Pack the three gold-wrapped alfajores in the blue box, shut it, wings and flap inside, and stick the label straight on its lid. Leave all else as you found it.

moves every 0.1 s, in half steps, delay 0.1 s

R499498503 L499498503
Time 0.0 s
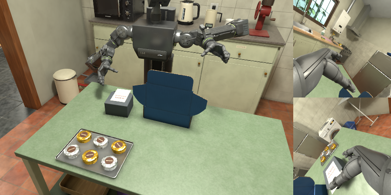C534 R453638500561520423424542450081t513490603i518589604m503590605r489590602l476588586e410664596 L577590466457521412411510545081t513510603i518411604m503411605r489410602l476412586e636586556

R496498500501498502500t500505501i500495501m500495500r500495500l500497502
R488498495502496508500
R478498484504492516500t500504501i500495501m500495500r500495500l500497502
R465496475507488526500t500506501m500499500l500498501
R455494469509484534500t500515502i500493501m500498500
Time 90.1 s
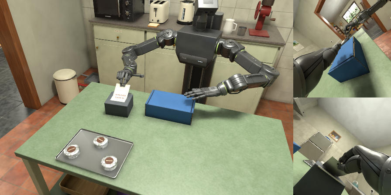C534 R473642489481547413490411455000t513537604i520545605m504544605r492534551l482533547e473650612 L570654464457590497590543500024t546413562i522382585m503371586r485378582l467399574e669637507

R528430488500502500500r500500498l500500498 L514510484505510504500i500501500
R557444484 L510504493i500498497l500497497
R587460482500504500500 L505502497
R610476477500504500500r500501498l500501499e516494440 Ll499498497
R624486474500504500500e526502428
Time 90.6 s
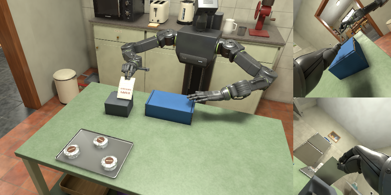C534 R483632486480547414489412455000t513537604i520545605m503544605r492533549l482533545e472644607 L572655462455589501589545497023t546413562i522382585m503371586r485378582l467397572e667638507

R632492472500504500500e535508419
R635494473500506500500e544514412 Ll499500500
R635496473500506500500m501491495r500501499l500501499e551514411 Ll500500499
R635494473500506500500
R630494473
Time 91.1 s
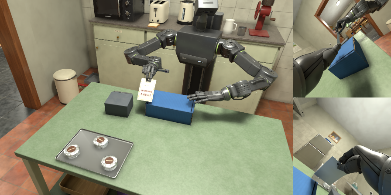C534 R512630479476547415487412455000t513537604i520545605m505544605r492535547l482535543e481646587 L572655462456590501589545497023t546413562i522382585m503371586r485378582l467400575e667638506

R625494476500504500500t501516493r499501500
R609494480e566506427 Ll499497496
R590494483e559500440
R566496488500502500500e545496456
R544496493
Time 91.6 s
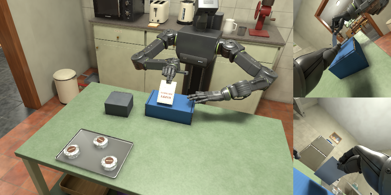C534 R533629474474547415486412455000t513537604i520545605m505544605r491536547l482535543e492648574 L572655462455590501589545497024t546413562i522382585m503371586r485378582l467399575e667638506

R526498498
Li500501500
Li501498497
hold
hold
Li500497496l500498497
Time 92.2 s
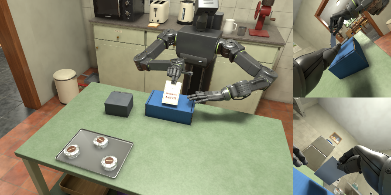C534 R537629473474547416486412455000t513537604i520545605m505544605r491536547l482535543e496647570 L572655462455590501589545497023t546413562i522382585m503371586r485378582l467399574e667638507

hold
R497498504
Rt501515494i498490495
hold
R497498504
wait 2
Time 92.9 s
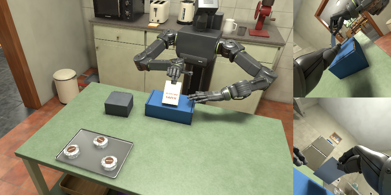C534 R537629473474547416486412455000t513536604i520544605m505544605r491536547l482535543e496647570 L572655462455590501589545497024t546413562i522382585m503371586r485378582l467399574e667638507

R499500503 Li500501500
R499506503 L494498501501500497500i500498497
R497514504 L487498498499500494500
R497526508 L478498491499500489500
R498536513 L469498487500500487500
R501544520 L470500486501500488500
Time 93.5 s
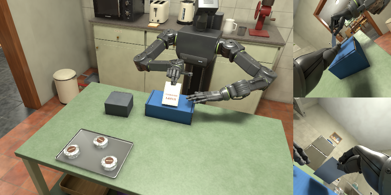C534 R537631473474547416486412455000t513536604i520544605m505544605r491536547l482535543e496649571 L571655461458591501591542497023t546413562i522382585m503371586r485378582l467398574e665638505

R504548525e497526515 L475498491500500491500
R508548528 Ll500501500
R507546526
R506538520
R503528514 Ll499497496
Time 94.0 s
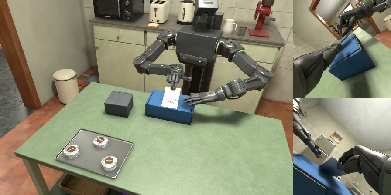C534 R538642478474547416486412455000t513536604i520544605m505544605r491536547l482535543e495656575 L567656459463593502593537497023t546413562i522382585m503371586r485378582l467400576e659636503

R500516509
hold
hold
R499500503t502516493i497490496
hold
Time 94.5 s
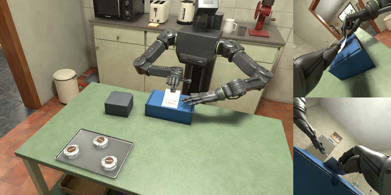C534 R538645479474547416486412455000t513536604i520544605m505544605r491536547l482535543e495657576 L567656459463593502593537497024t546413562i522382585m503371586r485378582l467399574e659636503

Li500501500
R501498502500502500500 L490498503498500496500i500498497
R503498501500504500500 L475498504499500494500
R504498503500506500500e516516496 L451496505498500488500e453480484
R504500503500506500500e521522496 L429496506499500480500i501497496
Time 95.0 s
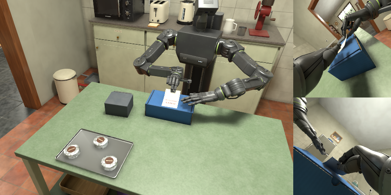C534 R538645479473547416486412455000t513536604i520544605m505544605r491536547l482535543e496658575 L564656459465594501594535497023t546413562i522382585m503371586r485378582l467399574e656635502

Re519522497 L422498507498500479500
R501498502498504501500 L436506506498498483500
R501498502 L460512505499498489500
L481520503
L495524503
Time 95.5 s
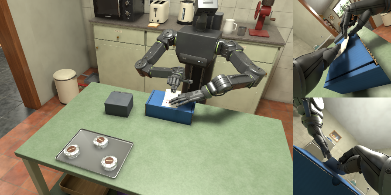C534 R539645479471547417485412456000t513536604i520544605m505544605r491536547l482535543e499661575 L553657460476597501597524497023t546413562i522382585m503371586r485378582l467398574e645632499

L501528502i500501500l500501500
L503526501i500498497
L503522501i500498497
Lt501500500i500499498l499497496
L501516502i500500499
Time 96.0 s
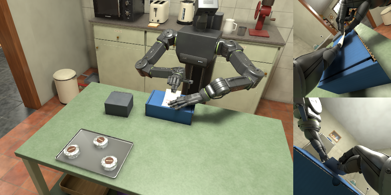C534 R539645479470547417485412456000t513536604i520544605m505544605r491536547l482535543e499661575 L552661459476597501597524497026t546412562i523379581m504370583r485378581l467401576e644634500

Lt500500501m500502503
Li499503502
Lt501501502i499503502m500504505r499502502
Li499503502m500505506r499502503l500498497
Rt502512495i498492496m499493496 Lt501502502i499503502m500505506
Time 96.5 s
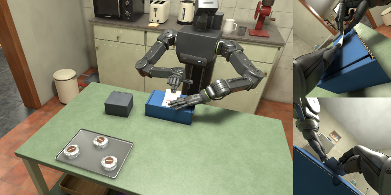C534 R539645479470547417485412456000t513536604i520544605m505544605r491536547l482535543e499661575 L552662459474597501597526497026t546412561i523378580m504368582r485377580l467399574e645635500

Rt501504499i499497499m500498499 Lt501502502i499502500r500502503
Rt500499500i500501500m500501500 Li499503502r500503503
Rt500499500i500502500m500502500 Lt500501502i499502499m499506506r500504504
Rt500499500i500502500m500502500 Li499500498m499506507r500503503
Rt500499499i500503500m500503500 Lm499507508
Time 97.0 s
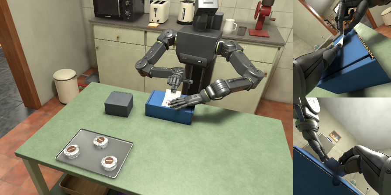C534 R539645479470547417485411456000t513533605i520545605m505545605r491536547l482535543e499661575 L552662459474597500597526497027t547413563i523378579m504369582r485377581l467399574e645635500

Rt500495499i500506500m500505500r500499501l500500501 Lt500501501i500502501
Rt499490499i500510500m500509500r500498503l500500502 Li500502503m500508509r500504504
Rt499489499r500499505l501498504 Lm500509510r500504505
Rt499492499l500499503 Lt501500500i500501504
Rt499495499r500500502 Lt503500499m499510511r500504505
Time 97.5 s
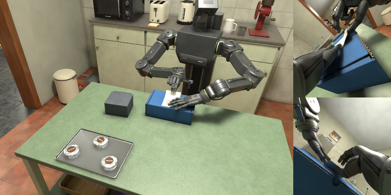C534 R539645479470546417485411456019t513523604i520554605m505554605r491534550l482534545e499661575 L552662459474597500597526497028t546414564i522379578m504368582r485377580l467398574e645635500

Rr500500502l500500501 Lt500499499i501502503
Rt499500500l501500501 Li501502503m499511512r500505505
R501498506t500502500r500500502l501500501 Li501502503m499511512
R502498508r500500502l500500501e505512506 Lm499511512r500504504l500501500
R502498512t500503500l500500501e507520510 L501510502t501500500i500503504m499511511r500504504
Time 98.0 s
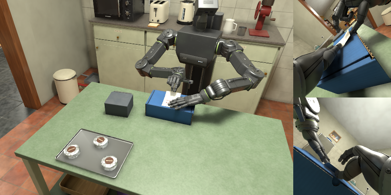C534 R539645479470546417485411456025t513519604i520556605m505556605r491534554l482534548e499661575 L552661459474597500596526497027t547413563i523378580m504369584r485378581l467398574e645635500

R505498518t500503500l500500501e508524512 Lm499510511
R506496524t500504500e506524512 Lr500504504l499497496
R508496528e506524512 Li500503504m499511511r500504504
R505498522e508524512 Lt499499500r500504505
R505498518e508522512 Li500504504m499512511
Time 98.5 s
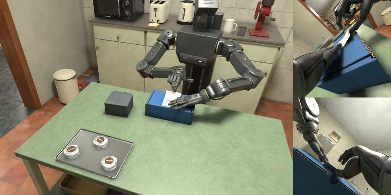C534 R540645483470547417485411456021t513523604i520556605m505556605r491534555l482534549e501666578 L552661460474596500596526497026t548413563i523379581m504370585r485379582l467399575e645635500

R502498512e506516508 Li500505506m499511510r500503504
Rt500499500 Lt501500500i500504504m499512510
Lt499500500i500503503
Lt499500500i500501501m499513511r501503503
Lt499500500r501502501
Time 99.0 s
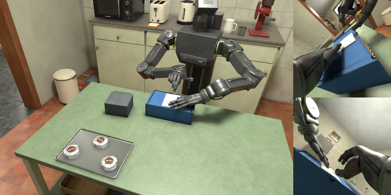C534 R540644485470546417485411456021t513523604i520556605m505556605r491534555l482534549e501668579 L552661460474596500596526497024t548413562i523381583m504372585r485379583l467399574e645635500

Li500501500r500501501
Lt499499500i500501499r500502502
Li500501499m498512511
R502500499 Lt501500500i500501499m498511511
Lt501500500i500501499
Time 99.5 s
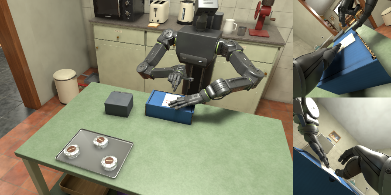C534 R540644485470546417485411456021t513522604i520556605m505556605r491534555l482534549e501668579 L552661460474596500596526497024t546413562i523381583m504372585r485379583l467399574e645635500

Li500501498m499512512r501502502
Lt501500500
Lt499500500i500501498m498512511
Li500500498m498512512l500501500
Lt499500500i500501501r500502502
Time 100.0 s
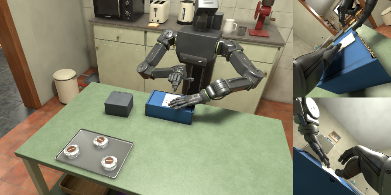C534 R541644484470546417485411456021t513522604i520556605m505556605r491534555l482534549e502668578 L552661459474597500596526497025t548413562i523381581m504371585r485379582l467398574e645635500

R503500510502500499500 Li500500502
R507504526504498498500e508524516 Lt499499500m498512512l500497496
R513516547e520552535 Li500496497
R520534569505496497500e538582559 L501508502t501500500i500498499r500503503
R519558562505498497500e553596576 Lt501500500i500500501m498512511
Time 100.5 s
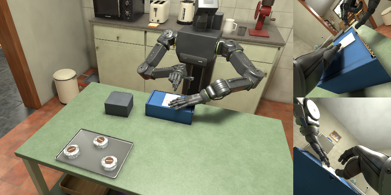C534 R542645488471548417485412455021t513522604i520556605m505556605r491534555l482534549e503671581 L552661459474597500596526497025t546412562i523379580m504370585r485378582l467400575e645635500

R510582537e554588578 Lr500503504
R501586506502500499500e539560558 L501508502t501501500m498512512r500502503l499498497
R494570480 L502506504t499500500m498513512
R490542472 L504506512m499513512
R492520475 L507508521499500494500r501502502
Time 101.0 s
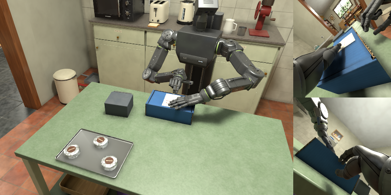C534 R544660494473550418484414452021t513522604i520556605m505556605r491534555l482534549e511686593 L552661460474597500597526497026t547413562i523379581m503371585r485379582l467399574e645635500

R495508487 L510508533
L513508543498500492500
L515508546498502492500m502513512r502502502
L513508547m506513512
L513508547498502492500
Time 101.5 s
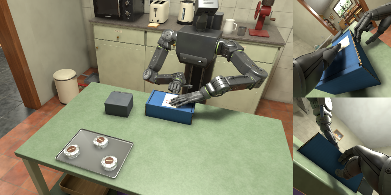C534 R543662491473550418484414452021t513522604i520556605m505556605r491534555l482534549e512686593 L554661465475597498597525498025t547413562i523379581m497372586r485379583l467399574e650634501

L514508549m509512511e528492506
L514510549496502493500r501501501e525490505
L512510550m510512511
L512508545m510512512
L511506539499504494500m508512511
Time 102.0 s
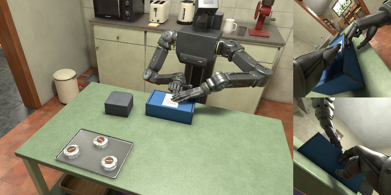C534 R543662491473550418484414452021t513522604i520556605m505556605r491534555l482534549e512686593 L557661474476597496597524497025t547413562i523379581m499372586r486380583l467398574e657633502

L507496530m508512511
L504482521m508511510l500501500
Ri499501501 L501470511m508511510r499499499
L501466506r499498498
L500472504m503507506l499497496
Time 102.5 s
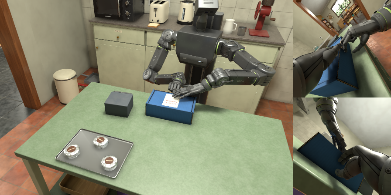C534 R543662491473550418484414452021t513522604i520556605m505556605r491534555l482534549e512686593 L559659479477597495597523496022t547413562i523379581m508378592r486380584l467400576e660632503

Lm498496497
Lm495490491
Ri501501500 L499496503m494489490
Lm496494494
Ri501502500 Lm498497497l500498497
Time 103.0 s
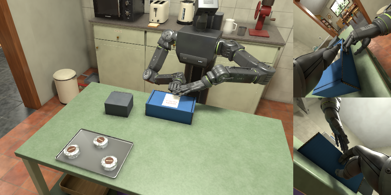C534 R543662491473550418484414452021t513522604i519556606m505556605r491534555l482534549e512686593 L559656479478598496598522496024t546413562i523379581m505374589r485378582l467399575e659630502

hold
Lm500499499
hold
R499498503
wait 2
R498492513t500494500i500508500m500507500 L505488502
R492484524t500488501i500516500m500512500 L513478500
R478470541504496500500t500484501i500522499m500516500 L531464495500500504500
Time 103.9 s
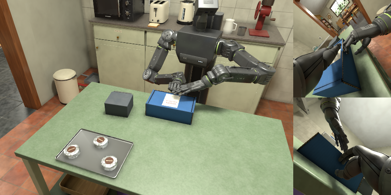C534 R542661492473550418484414452034t513517604i520564606m505562605r491534555l482534549e511686593 L560654479478598496598522496025t546413562i523379581m504371586r485378582l467399574e660630503

R460460550508494498500t500483500i500517499m500517500 L549458490500500509500
R435452552512488498500t500482500i500514500m500517500e416462534 L569462489502500517500
R412448548516484496500i500506501m500512500e391442543 L581472487505500522500
R396446543519480497500t500493499i500503500 L591482484505500527500
R388446540521478496500 L594486485506502529500
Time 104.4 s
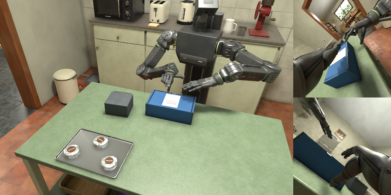C534 R529653501481558421487419443078t513494605i520585606m506585606r491534555l482534549e495678601 L573647476467594498594533496025t546413562i523379581m504371586r485378582l467398574e673631508

R391448538521478496500 L592490486506502529500l500501500
R399452536521480496500 L586492487507500526500e561500543
R421460530516484496500 L569494489504500521500
R443470521512490496500 L547496491503500514500l499497496
R468482512505494497500 L527498495502500508500
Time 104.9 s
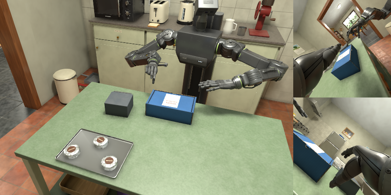C534 R512645508492568427493426433080t513493604i520586605m506585606r491534555l482534549e478663613 L588646473452588500588548497025t546413562i523379581m504371586r485378582l467401576e684631516

R483492507
hold
hold
hold
Ll500498497
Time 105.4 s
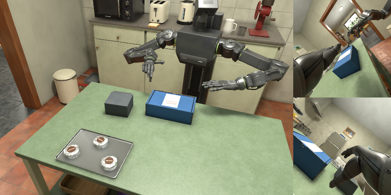C534 R509643509494569428494428431080t513493604i520586605m506585606r491534555l482534549e475658616 L590645473450586501586550497025t546413562i523379581m504371586r485378582l467399574e686631517

hold
hold
hold
hold
hold
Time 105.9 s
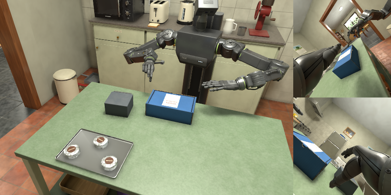C534 R509643509494569428494428431080t513493604i520586605m506585606r491534555l482534549e475658616 L590646473450586501586550497025t546413562i523379581m504371586r485378582l467399574e686631517

hold
hold
hold
hold
hold
hold
hold
hold
Ll500501500
hold
hold
Ll499497496
Ll499496495
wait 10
Ll500501500
done
